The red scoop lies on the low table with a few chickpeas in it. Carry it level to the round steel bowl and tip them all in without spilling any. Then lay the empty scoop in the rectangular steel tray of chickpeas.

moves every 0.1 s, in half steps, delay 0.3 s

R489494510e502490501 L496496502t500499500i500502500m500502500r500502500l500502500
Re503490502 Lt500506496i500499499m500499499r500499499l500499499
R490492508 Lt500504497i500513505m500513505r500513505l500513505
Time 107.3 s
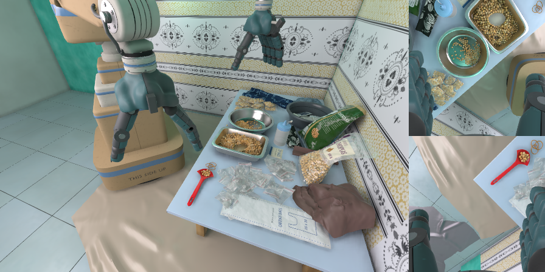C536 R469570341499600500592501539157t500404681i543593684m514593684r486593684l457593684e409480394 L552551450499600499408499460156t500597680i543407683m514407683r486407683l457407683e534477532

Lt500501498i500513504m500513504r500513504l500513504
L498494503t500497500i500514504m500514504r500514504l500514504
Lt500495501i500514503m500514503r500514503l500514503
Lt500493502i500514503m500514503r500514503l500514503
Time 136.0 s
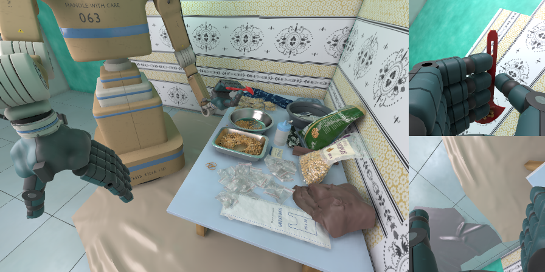C536 R427589318500600499592500539157t500404681i543593684m514593684r486593684l457593684e378531385 L538584468550427453523563426006t500543681i543510666m514511666r486511666l457510666e472561526

hold
hold
hold
hold
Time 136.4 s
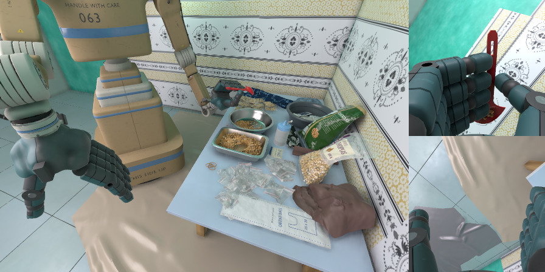C536 R427589317500600499592500539157t500404681i543593684m514593684r486593684l457593684e378531385 L538584468550427453523563426006t500543681i543510666m514511666r486511666l457510666e472561526

hold
hold
hold
hold
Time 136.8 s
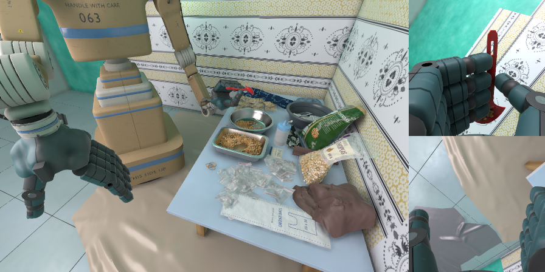C536 R427589317500600499592500539157t500404681i543593684m514593684r486593684l457593684e378531385 L538584468550427453523563426006t500543681i543510666m514511666r486511666l457510666e472561526

hold
hold
hold
hold
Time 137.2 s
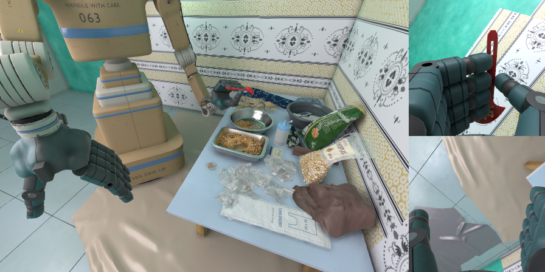C536 R427589317500600499592500539157t500404681i543593684m514593684r486593684l457593684e378531385 L538584468550427453523563426006t500543681i543510666m514511666r486511666l457510666e472561526

hold
hold
hold
hold
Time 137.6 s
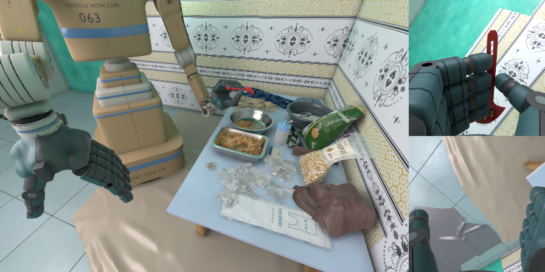C536 R427589317500600499592500539157t500404681i543593684m514593684r486593684l457593684e378531385 L538584468550427453523563426006t500543681i543510666m514510666r486511666l457510666e472561526

hold
hold
hold
hold
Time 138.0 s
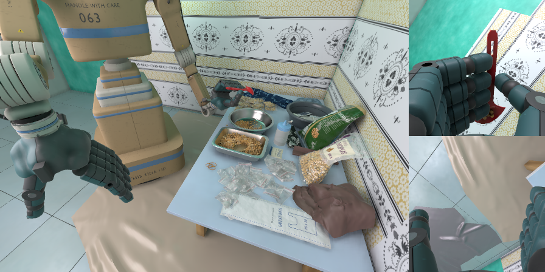C536 R427589317500600499592500539157t500404681i543593684m514593684r486593684l457593684e378531385 L538584468550427453523563426006t500543681i543510666m514511666r486511666l457510666e472561526

hold
hold
hold
hold
